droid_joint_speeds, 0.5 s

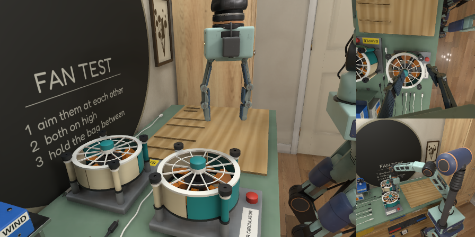R joints -65 31 -27 81 14 70 108, 411 398 258, 2 1 -100, -95 -31 -2, 70. Torso joints 355. Base. Camera 324 912 442, 35 -87 -36, -94 -35 -6

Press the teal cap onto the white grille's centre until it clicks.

[-0.01, -0.01, 0.00, 0.03, 0.00, -0.02, 0.00, 0.49, 0.000, 0.000, 0.000, 0.000]
